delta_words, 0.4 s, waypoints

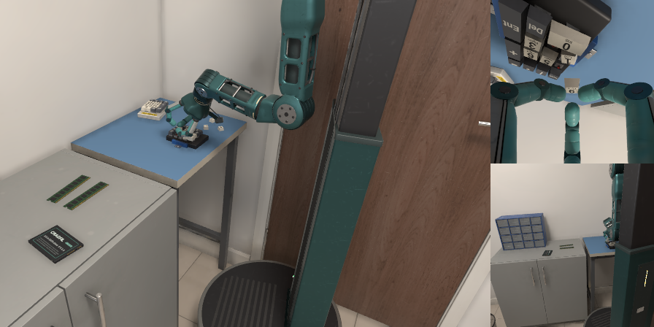R -179 569 1135, -59 80 12, -38 -15 -91, 16, tips 0 -18 136, 15 8 137, -12 7 134. Base. Camera 632, 5 52 86, 100 -9 0

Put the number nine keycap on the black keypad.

R right 2 down 5 away 57 tipnear 9 cw 22 tipright 4 close 15t500503498i496498497m499500500 B500500500
